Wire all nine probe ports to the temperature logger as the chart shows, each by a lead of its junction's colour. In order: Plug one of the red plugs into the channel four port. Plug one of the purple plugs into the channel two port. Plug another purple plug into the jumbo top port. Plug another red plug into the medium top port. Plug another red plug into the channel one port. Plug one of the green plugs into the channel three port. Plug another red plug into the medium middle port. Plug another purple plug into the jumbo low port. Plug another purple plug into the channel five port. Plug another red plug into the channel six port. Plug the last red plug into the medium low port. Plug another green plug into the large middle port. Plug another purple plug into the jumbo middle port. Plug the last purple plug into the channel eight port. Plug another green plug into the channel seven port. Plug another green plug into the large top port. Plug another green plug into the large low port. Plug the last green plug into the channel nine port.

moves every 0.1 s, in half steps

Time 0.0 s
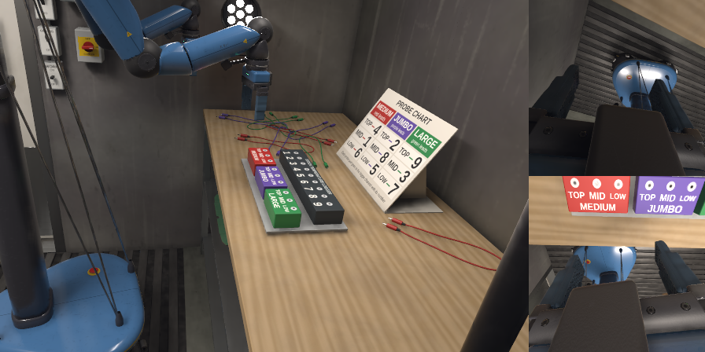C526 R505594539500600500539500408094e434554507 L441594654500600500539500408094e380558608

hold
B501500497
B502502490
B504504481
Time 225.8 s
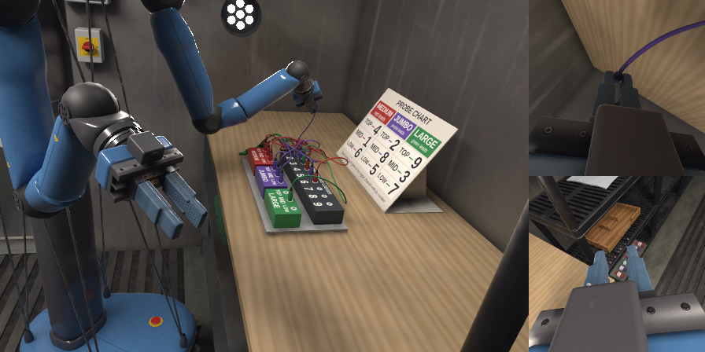C526 R487570351570536438434500425027e405607424 L562605605542567561414550504011e472601542

L494458400467478461500
L494464396463476463500
L494470393460476465500
L496476392458478466500
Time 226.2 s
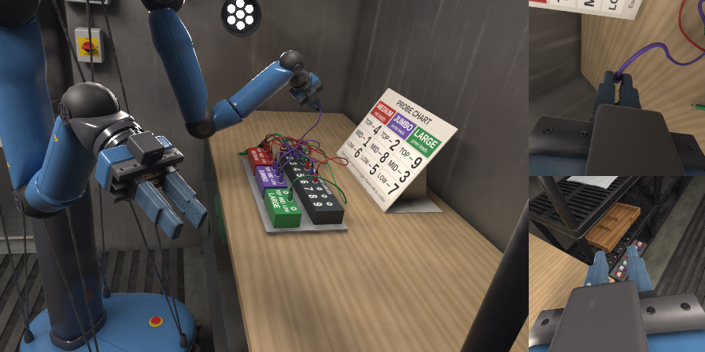C526 R487570351570536438434500425027e405607424 L560598582551570550432569473011e468603536

L496480392456478467500
L495486390453476469500
L494490388453476474500
L496494387452478477500
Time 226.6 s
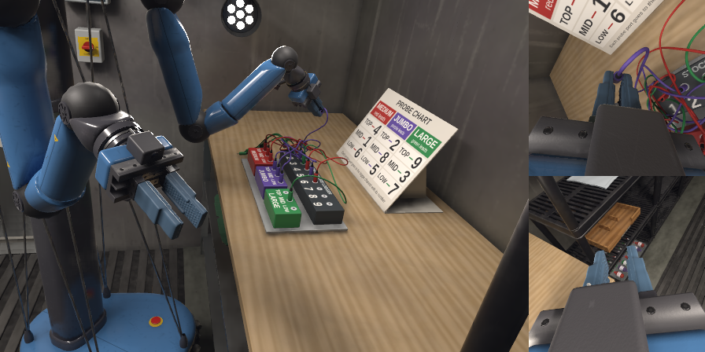C526 R487570351570536438434500425027e405607424 L559595557560572535455566440011e464604531

L496498387451478479500
L497502385451478482500
L497508385453480485500
L497514385453482490500
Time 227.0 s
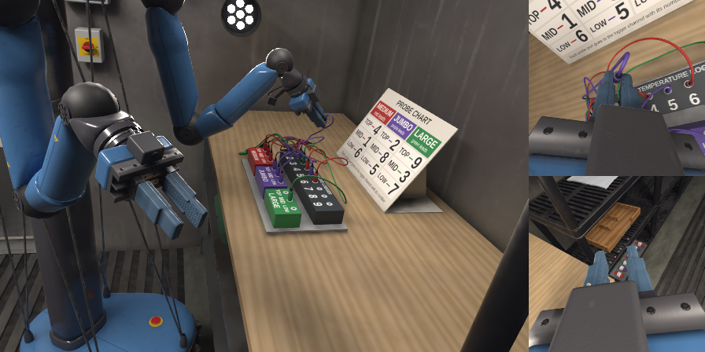C526 R487570351570536438434500425027e405607424 L557595533565574519474544414011e461605527

L497520385454482492500
L497528385458482494500
L497536389461484497500
L499542397464488497500
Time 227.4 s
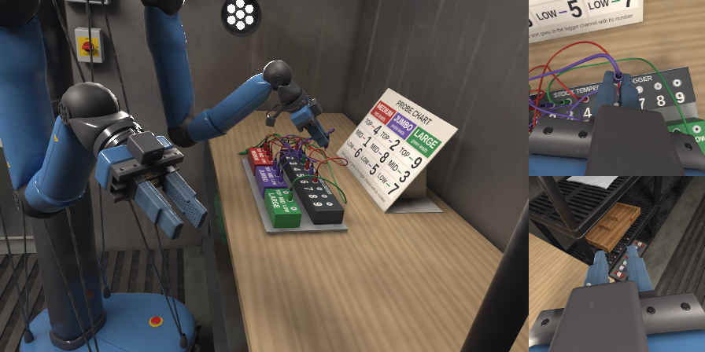C526 R487570351570536438434500425027e405607424 L557602508566575505488516402011e457606524

L501546412469490499500
L501550428478492501500
L500550447485494502500
L502546462489498501500
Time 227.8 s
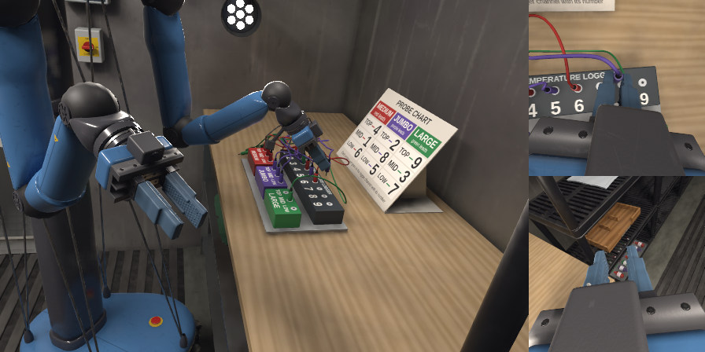C526 R487570351570536438434500425027e405607424 L557613494565576497494501400011e454606523

L501538474
L500530484
L501516493
hold
